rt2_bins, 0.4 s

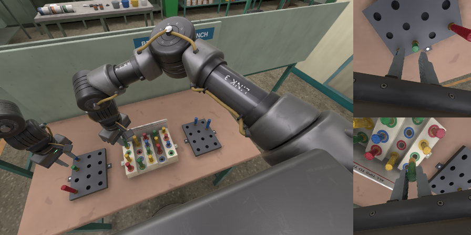R 466 89 168, -1 0 -100, -75 67 0, 16. L 483 328 117, 0 0 -100, -77 64 0, 27. Base. Camera 121 -23 690, 58 -21 -78, -34 -94 0

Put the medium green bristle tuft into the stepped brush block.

0 129 134 104 128 128 128 255 127 137 107 128 128 128 193 128 128 128
